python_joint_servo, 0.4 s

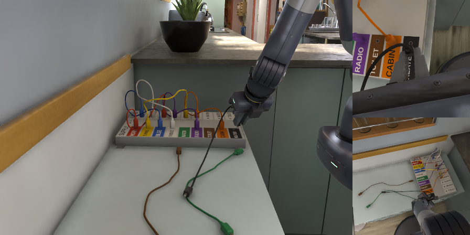R joints 2 33 125 -83 36 144, 376 -142 71, 21 -60 -77, -94 -34 0, 13. Torso joints 382. Base. Camera 514 871 383, 5 -96 -29, -100 -6 0
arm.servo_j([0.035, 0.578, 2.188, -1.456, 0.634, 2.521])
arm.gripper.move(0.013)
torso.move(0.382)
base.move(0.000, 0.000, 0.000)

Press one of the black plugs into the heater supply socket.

arm.servo_j([0.106, 0.600, 2.161, -1.511, 0.611, 2.509])
arm.gripper.move(0.000)
